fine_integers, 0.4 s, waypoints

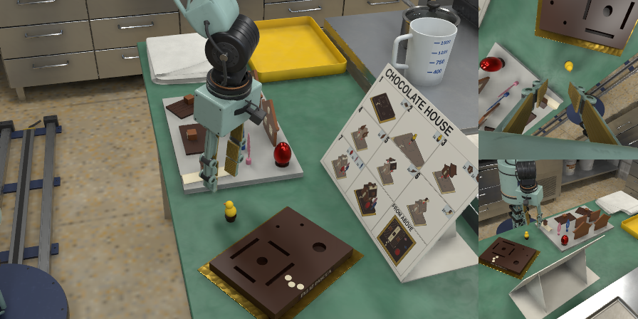R 701 -253 99, -6 12 -99, -80 -60 -3, 59. Camera 512 -1253 909, 18 78 -61, 97 -23 0
70110,-25250,9882,-27294,13711,1641,5860

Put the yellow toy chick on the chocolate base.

70603,-28633,10324,-29770,9942,82,5860
